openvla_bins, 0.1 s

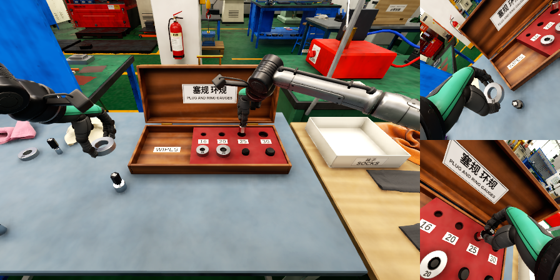R 110 -70 610, 1 74 68, 1 -68 74, 10, tips 15 35 124, 23 58 125, 6 61 126, -10 43 56, -22 42 51. L -270 7 459, -1 76 65, -12 65 -75, 50, tips 16 -13 124, 24 -78 125, 6 -78 125, -10 -43 56, -22 -42 50. Base. Head 0 33. Camera 449, 0 -75 -66

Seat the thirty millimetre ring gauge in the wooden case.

128 130 131 128 128 128 0 128 128 128 128 128 128 128 128 128 128 128 128 128 128 128 128 128 128 128 128 128 94 128 128 128 128 128 128 128 128 128 128 128 128 128 128 128 128 128 128 128 128
